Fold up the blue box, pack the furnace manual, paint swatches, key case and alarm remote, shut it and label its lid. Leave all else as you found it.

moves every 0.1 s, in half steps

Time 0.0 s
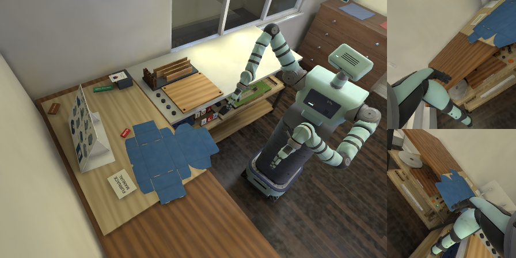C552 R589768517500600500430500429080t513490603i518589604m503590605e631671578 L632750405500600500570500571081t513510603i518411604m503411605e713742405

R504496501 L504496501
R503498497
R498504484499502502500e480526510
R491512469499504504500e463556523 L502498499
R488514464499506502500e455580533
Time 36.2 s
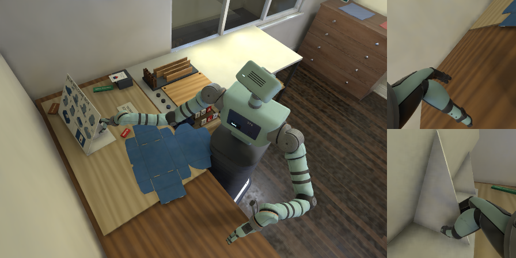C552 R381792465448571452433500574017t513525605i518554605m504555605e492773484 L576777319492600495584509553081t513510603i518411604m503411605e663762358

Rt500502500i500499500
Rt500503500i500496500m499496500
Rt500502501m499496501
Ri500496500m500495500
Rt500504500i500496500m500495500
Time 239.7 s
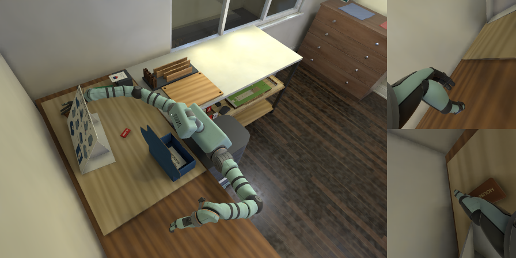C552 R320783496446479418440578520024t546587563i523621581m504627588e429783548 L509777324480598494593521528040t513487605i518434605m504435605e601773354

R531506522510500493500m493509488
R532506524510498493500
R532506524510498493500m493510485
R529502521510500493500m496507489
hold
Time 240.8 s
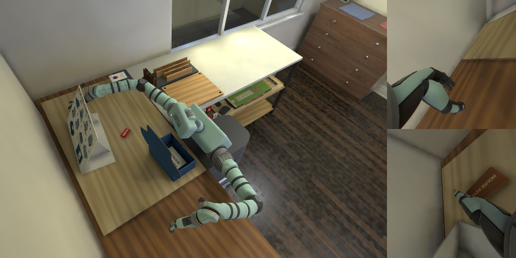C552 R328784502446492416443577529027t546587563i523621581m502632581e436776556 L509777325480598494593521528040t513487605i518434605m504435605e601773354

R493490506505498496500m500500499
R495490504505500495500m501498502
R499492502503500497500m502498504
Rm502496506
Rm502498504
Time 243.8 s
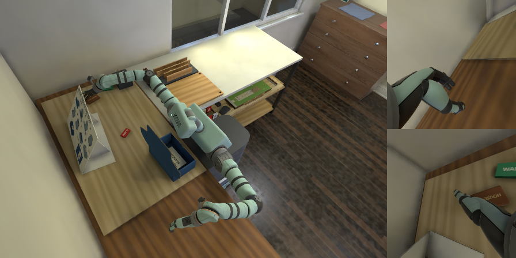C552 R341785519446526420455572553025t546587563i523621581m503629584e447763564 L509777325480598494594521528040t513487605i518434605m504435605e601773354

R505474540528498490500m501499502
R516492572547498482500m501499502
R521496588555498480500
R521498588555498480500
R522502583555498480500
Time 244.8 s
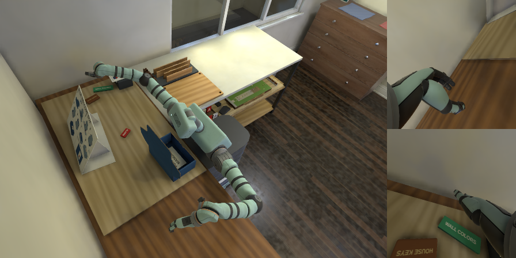C552 R350785562470593478467511594025t546587563i523620581m504629586e442766561 L509777325480598494593521528040t513487605i518434605m504435605e601773354

R511500540528500490500
R506500513510500497500m500501498
hold
Rm500501498
R502496501t501500500m500501499
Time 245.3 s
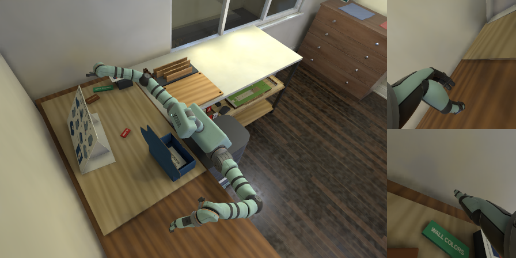C552 R351786568475596490466501594024t546587563i523620581m504627588e442767561 L509777325480598494593521528040t513487605i518434605m504435605e601773354

Rt512491505i497495506m500491507
Rt519468520i494486513m499452518
Rt508443534i492479517m500419498
Rt477426537i493478515m501424470
Rt450430523m503457457
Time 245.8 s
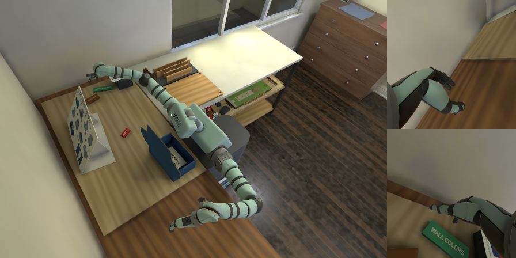C552 R351786568475596490466501594033t551525601i514598600m504542581e441767561 L509777325480598494593521528040t513487605i518434605m504435605e601773354

Rt459455509i498488506
Rt474480500m500499490
Rt491490497m500500497
Rt494495498
R502498499
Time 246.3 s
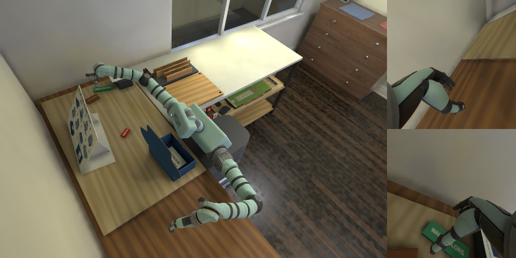C552 R351786568475596490466501594060t514490603i513590604m505537563e441767561 L509777325480598494593521528040t513487605i518434605m504435605e601773354

Re497498497 L504500501
hold
R504498501e500492500 Le504480505
Re498490499
Re498488501 Le506472507
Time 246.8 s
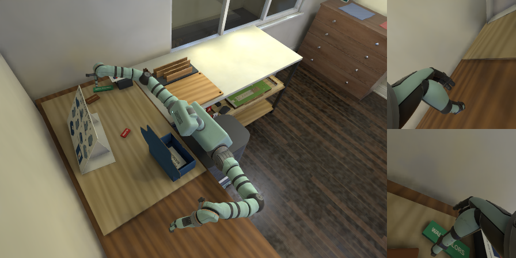C552 R351786568475596490466501594061t512490603i513589604m505537563e442764561 L509777325480598494593521528040t513487605i518434605m504435605e602770355

L502500501e506470507
Re498488499 Le507466509
Re498486499 Le509462510
Re500484500 Le510456512
Re500482500 Le510446514
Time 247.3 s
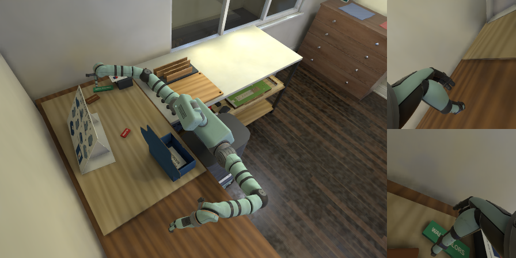C552 R351786568475596490466501594061t512490603i513589604m505537563e443759563 L508777324480598494594521528040t513487605i518434605m504435605e605761357

Re498482499 L505500505e510424522
Re498482499 L508500506e507384538
R502500501e498482499 L507500502e492368544
Re497482497 Le484400532
Re497484497 Le485438515
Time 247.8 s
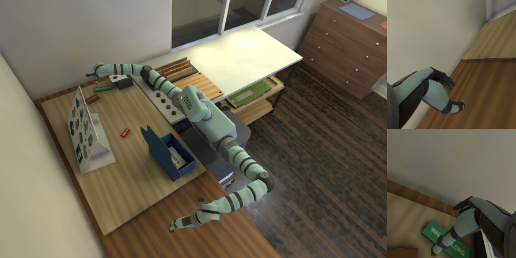C552 R351787568475596490466501594061t512490603i513589604m505537563e444753563 L508777325480598494594521529040t513487605i518434605m504435605e605735366

Re496484495 Le486450508
Re496482495 Le485452506
Re498484494 Le485456504
Re498484494 Le482458503
Re498486492 Le482462503
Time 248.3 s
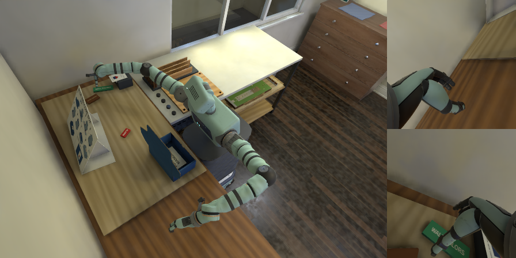C552 R351786568475596490466501594061t512490603i513589604m505537563e445747563 L509777325480598494594521528040t513487605i518434605m504435605e602722368

Re497486490 Le484468502
Re497486490 Le484472501
Re497488490 Le485474500
R504494501e497490490 Le485476500
Re497490490 Le487480499
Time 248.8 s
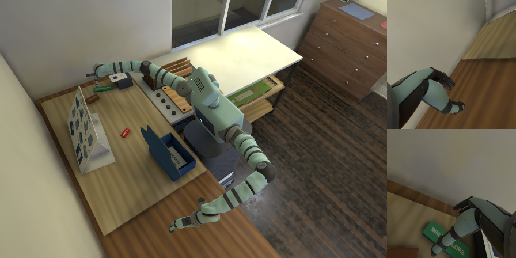C552 R351786568475596490466501594061t512490603i513589604m505537563e445742562 L509777325480598494593521529040t513487605i518434605m504435605e599714368

Re497490488 L503494503e489484499
Re497492488 Le489486499
Re497494488 Le489488499
hold
Re497494490 Le491492498
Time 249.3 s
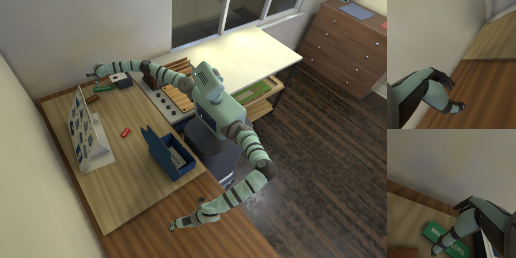C552 R351787568475596490466501594061t512490603i513589604m505537563e445740561 L509777325480598494593521529040t513487605i518434605m504435605e597710368

hold
Re497494490 Le494494500
R504496501 L504496501
Re498498492 Le494496500
hold
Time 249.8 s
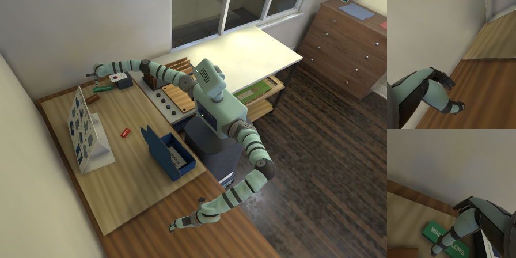C552 R351786568475596490466501594061t512490603i513589604m505537563e445738560 L509777325480598494594521529040t513487605i518434605m504435605e596709368

hold
hold
hold
R513508502t500504501i500497501
R524522506501502502500t500510502i500492502
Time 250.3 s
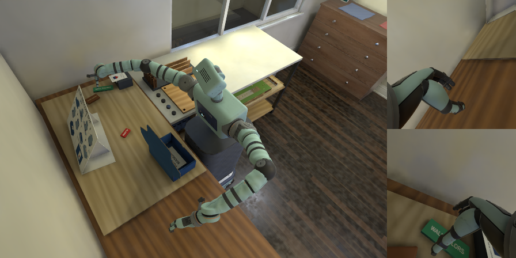C552 R353788568475596491467500594058t512491603i513588604m505537563e446738561 L509777325480598494593521529040t513487605i518434605m504435605e596709368

R527528507t500508502i500491502
R524528506t500506502i500495502m500500499
R523528506500502500500t500498500i500499500m500500499
R520532505t500500499i500497499m500499500
R518532503m500500501
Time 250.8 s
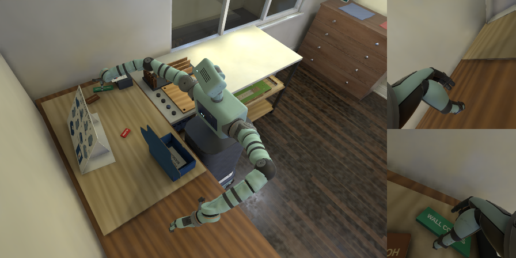C552 R358798570474596491468500595047t513498605i513579605m505536562e449739567 L509777325480598494593521529040t513487605i518434605m504435605e596709368

R514530504t500502499
R509524504t500500499i500498500
R504516501t500502500i500499500
R502506499
hold
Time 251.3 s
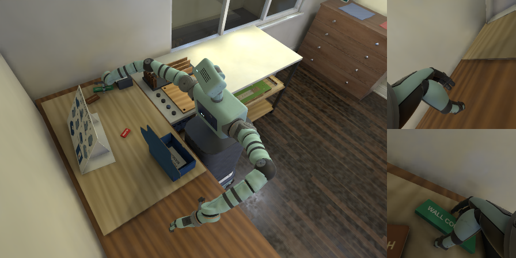C552 R359804570474596491468500595044t513500604i513577605m505537563e449741567 L509777325480598494593521529040t513487605i518434605m504435605e596709368

Ri500501500
Rt500503500i500496500
Rt500505500i500494500
Ri500494500
Rt500504500i500496500
Rt500504500
Rt500504500
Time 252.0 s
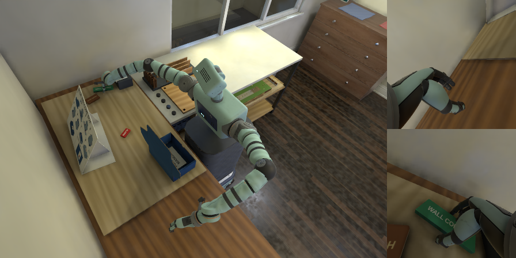C552 R359804570474596491468500595035t513506604i513570605m505537563e449741567 L509777325480598494593521529040t513487605i518434605m504435605e596709368

Rt500501500i500499500
Rt500504500i500494500m500500499
Rt500509500i500489500m500500497
Rt500515499i501484498
Rt500517498i501484497m500500497
Rt501517497i502484496m500500497
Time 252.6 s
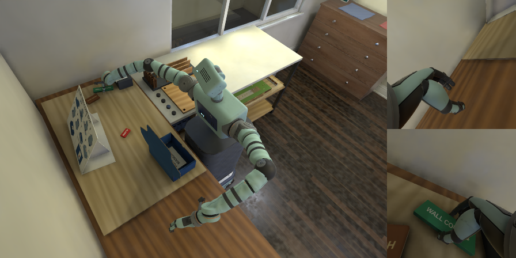C552 R359803570474596491468500595025t513512605i513561605m505537560e449741567 L509777325480598494593521529040t513487605i518434605m504435605e596709368

Rt501517497
Rt501517497m500500497
hold
Rm500500497
hold
hold
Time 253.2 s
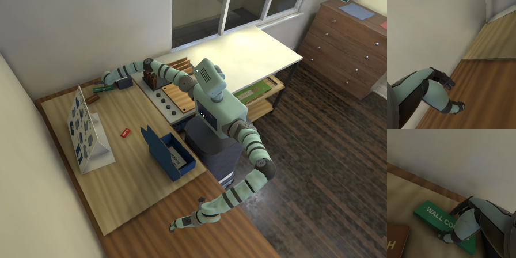C552 R359804570474596491468500595024t513512604i514561605m505537555e449741567 L509777325480598494593521529040t513487605i518434605m504435605e596709368

R502488501m500501498
R499474498
R485446485501498502500
R475424470501496502500
R498426449500490500500
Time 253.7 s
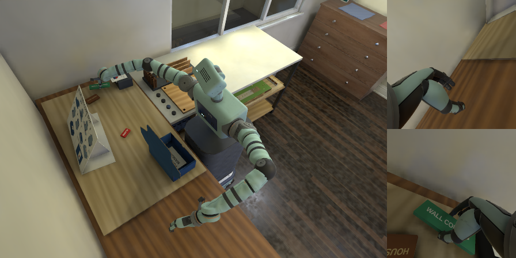C552 R356792565474596490466500594024t513512604i514561605m505538553e448738565 L509777325480598493593521529040t513487605i518434605m504435605e596709368

R533438432500484500500
R553446429500482500500
R560452427500482500500
R564456426499480498500
R566462425499476498500
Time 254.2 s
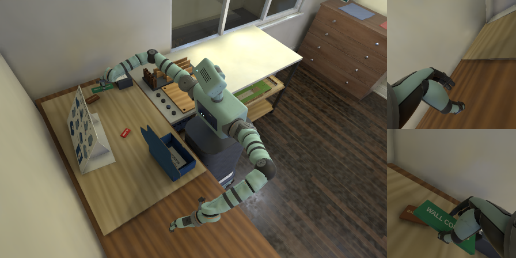C552 R370778545475596487449499586024t513512604i514561605m505538553e454727573 L509777325480598494593521529040t513487605i518434605m504435605e596709368

R569470426499470498500
R572476430498466499500
R574480431498464499500
R574484431499464496500
R575486433499464496500
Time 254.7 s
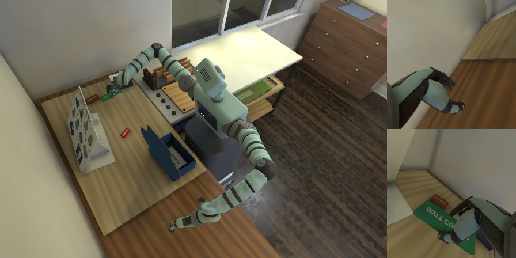C552 R390773525481596480424499565024t513512604i514561605m505538553e461719577 L509777325480598494593521529040t513487605i518434605m504435605e596709368

R569486437499466498500
R543490463499478498500
hold
R504498499
Rt503516497
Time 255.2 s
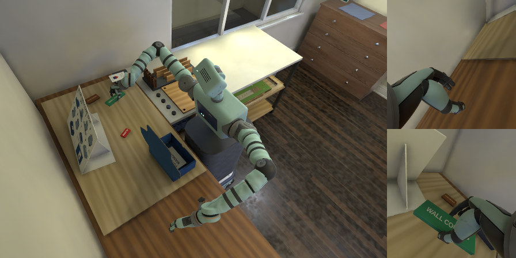C552 R397772518485596477416500555024t513512604i514561605m505538553e463716578 L509777325480598494593521529040t513487605i518434605m504435605e596709368

hold
R502498501 L502494501
Re495500497 L502488501e499498498
R502498501e493496498 L502480501e502494499
R502498501e491494498 L505476503e500490500
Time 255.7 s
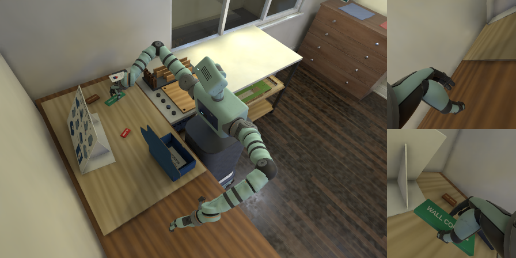C552 R397772518485596477416500555024t515512604i514561605m505538553e463715578 L509774325480598494593521528040t513487605i518434605m504435605e597708368

R501500502t500516497e491494496 L503474503e498486501
Re491492496 L503470503e497482503
Re491492496 L502468501e497478503
Re491490496 L502464501e497474503
Re493488496 L503460503e495468505
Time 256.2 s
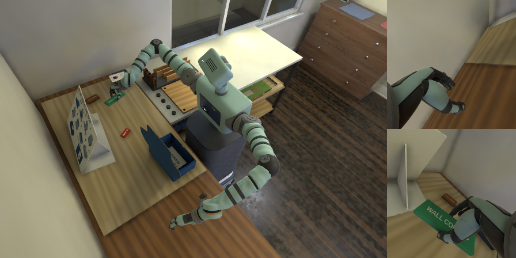C552 R397772518485596477417500555024t514512604i514561605m505538553e461712578 L509765325480598494593521529040t513487605i518434605m504435605e598702369

Re493490496 L503460503e491466507
Re493490496 L501458502e486458508
Re495486495 L501452502499500502500e487450512
R502500501e495488495 L505440505497500503500e499450513
Re496490495 L508434506497500503500e509454510
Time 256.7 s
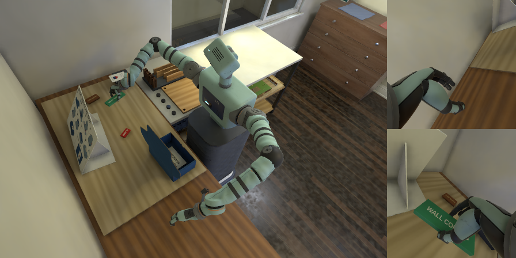C552 R397773518485596477416500555024t514512604i514561605m505538553e460708577 L509752325478597492593523528040t513487605i518434605m504435605e597689372

Re496486495 L508430506497500505500e509452510
R504496501e496486493 L508432506497500505500e509452510
Re498488492 L508436506497500503500e509454508
Re498486492 L507438504e507454509
Re498486492 L507446504499500502500e504458507
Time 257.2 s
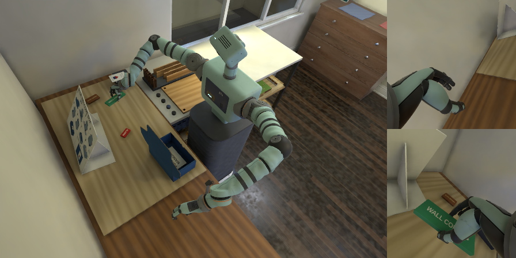C552 R397772518485596477416500555024t514512604i514561605m505538553e459704576 L511735326476596490592526528040t513487605i518434605m504435605e600675375

Re498488492 L505452505e504462505
Re500488494 L505456503499500502500e504466505
R502494501e500490494 L505460503e504470505
Re501494496 L505470503499500502500e503478503
L503474503
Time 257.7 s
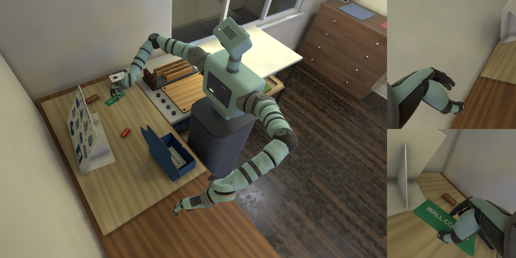C552 R397772518485596477416500555024t514512604i514561605m505538553e459700574 L512724327473596489592529527040t513487605i518434605m504435605e602666376

L503480503
Re499498498 Le498496501
hold
hold
hold
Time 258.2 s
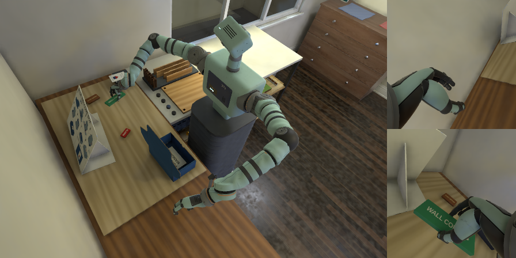C552 R397772518485596477416500555024t514512604i514561605m505538553e459700574 L512723327473596489592529527040t513487605i518434605m504435605e602665376

hold
R510494497500498500500
R542496480500490500500
R577498464500482500500
R593496455498478501500
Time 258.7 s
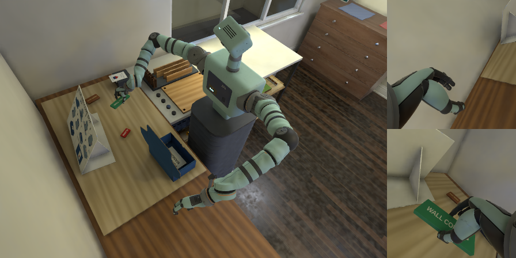C552 R409772513487596476412500547024t514512604i514561605m505538553e460700575 L512723327473596489592529527040t513487605i518434605m504435605e602665376

R597498454500476500500
R597498454500476500500
R596500450500476500500
R593500447499474498500e491516482
R590500443499472498500
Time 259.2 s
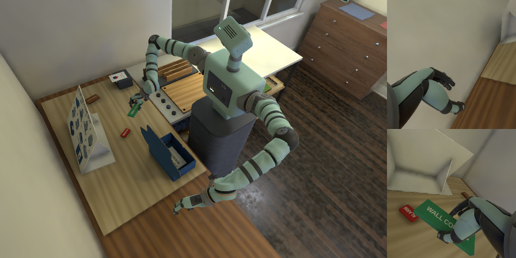C552 R435773499492596473403499525024t514512604i514561605m505538553e460703574 L512723327473596489592529527040t513487605i518434605m504435605e602665376

R586500436500470500500
R580500431500468500500
R578500430499468498500
R578500430499468498500t499516497e487540446
R580500430500468500500e487538439
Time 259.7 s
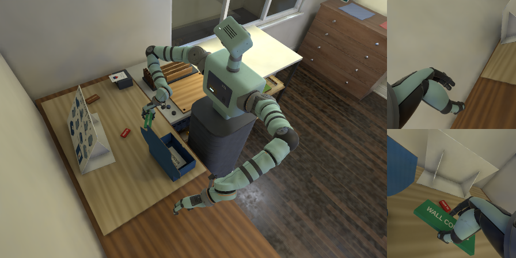C552 R457774479501596473400499495024t513513604i514561605m505538553e456714563 L512723327473596489592529527040t513487605i518434605m504435605e602665376

R578498430500468500500e490540434
R578498430499468498500e495540431
R577500428498468499500e498538428
R572500423498468501500t502516497e501530423
R565500421500466500500e502522420
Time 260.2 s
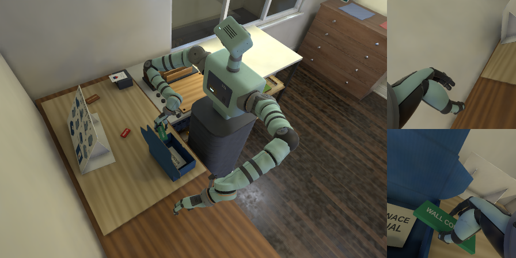C552 R478775458509596475407499464024t512512604i514561605m505538553e455725542 L512723327473596489592529527040t513487605i518434605m504435605e602665376

R553500416499464498500e501510423
R541500411499462498500e501500425
R534498409498462499500e504492428
R528498417498466499500e506490434
R517496451498480501500
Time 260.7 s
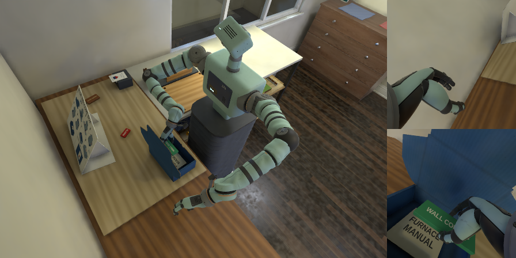C552 R489776435517596479423500436024t513512604i514561605m505538553e456725521 L512723327473596489592529527040t513487605i518434605m504435605e602665376

R504496486
R499496502498498499500
hold
hold
R499496502
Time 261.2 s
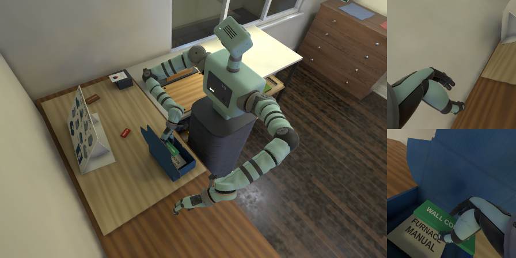C552 R489776434518596479424500435024t513512604i514561605m505538553e457725520 L512723327473596489592529527040t513487605i518434605m504435605e602665376

Rt503516497
R499496502
R497496503
hold
R499498504
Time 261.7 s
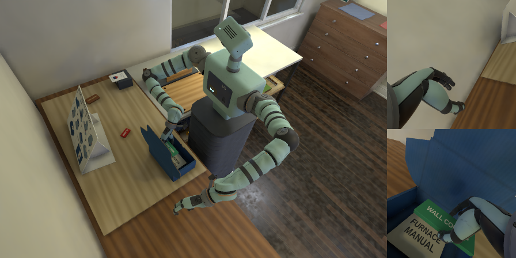C552 R489776434518596479424500435024t515512604i514561605m505538553e456725520 L512723327473596489592529527040t513487605i518434605m504435605e602665376

hold
hold
R485534492500502500500
R472574481t500516497
R475592484e521536494
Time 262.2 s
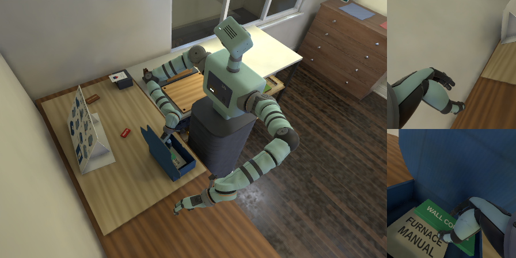C552 R485784432518596479424500435024t515512604i514561605m505538553e458729520 L512723327473596489592529527040t513487605i518434605m504435605e602665376

R485590492e523536493
R494560500
R499528504
R501514504
R501512502
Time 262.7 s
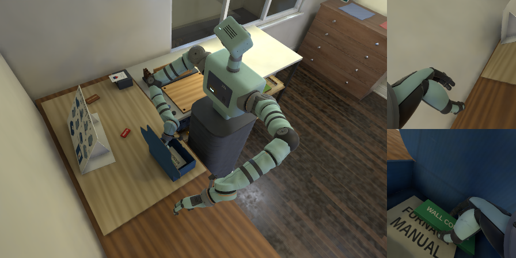C552 R483800430518596479424500435024t514513604i514561605m505538553e462735520 L512723327473596489592529527040t513487605i518434605m504435605e602665376

R501506502
hold
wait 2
Rt500508499i500492499
Rt499500500i500499500
Rt500499500i500501500
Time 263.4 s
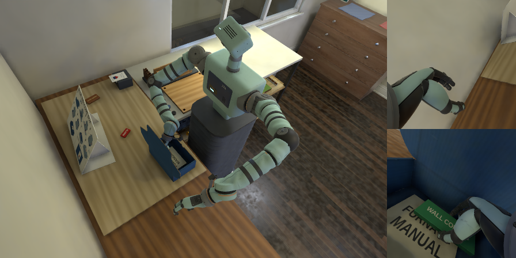C552 R483800430518596479424500435026t514512604i513562605m505538553e463736520 L512723327473596489592529527040t513487605i518434605m504435605e602665376

Rt500499500i500501500
Rt500498500i500502500
Rt500497500i500502500
Rt500496500i500506500m500499503
Rt500498500m500500505
